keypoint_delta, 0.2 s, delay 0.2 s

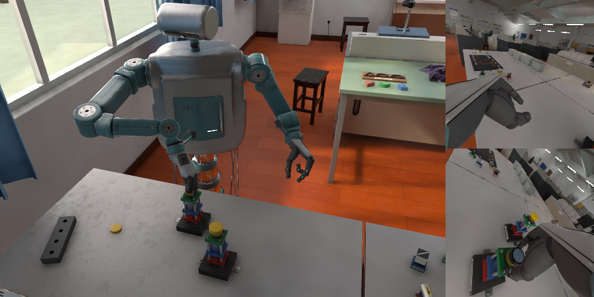R -143 796 959, -1 100 0, 45 0 -89, 30, tips 15 16 125, 15 78 126, 6 44 74. L 217 751 953, -44 62 -65, -83 0 56, 11, tips 15 -28 124, 15 -66 125, 6 -44 74. Base. Camera 1770, -2 55 84, 100 4 0

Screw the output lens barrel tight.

R499500499475500476530500525t500499500i500500500m500500499 L500500500496500503504500497t500500500i500500500m500500500 B500500500
